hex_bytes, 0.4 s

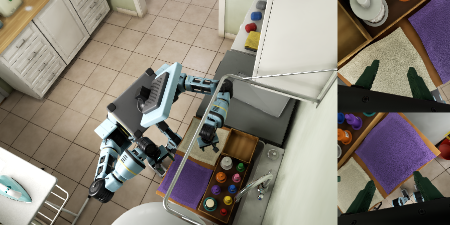R -234 1390 449, 32 93 -17, -82 18 -55, 77. L 2 1465 560, 2 100 -4, -96 1 -27, 57. Base. Camera 1596, -14 87 48, 99 16 0

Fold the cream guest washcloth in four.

7C66DC96F6FA762B0A5F962374B8167EC7ECA2D733800800800
